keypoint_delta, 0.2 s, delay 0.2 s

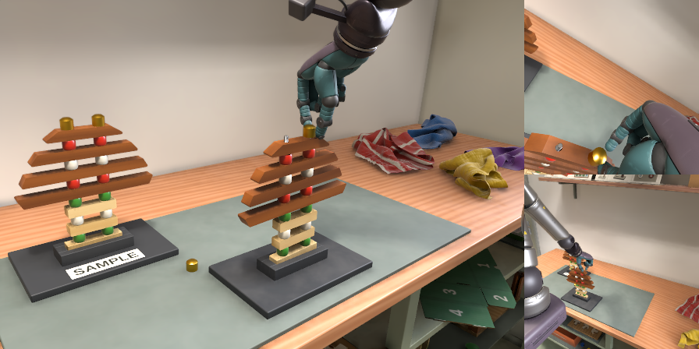R 86 151 645, 0 100 0, -42 0 91, 5, tips 15 33 123, 16 62 124, 6 45 72, -10 41 64, -22 40 59. Base. Camera 394, 1 33 94, 100 -4 0

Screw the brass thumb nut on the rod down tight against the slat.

R499501499499501505503501497t486501501i514498501m500500500r500500499l500500500 B500500500
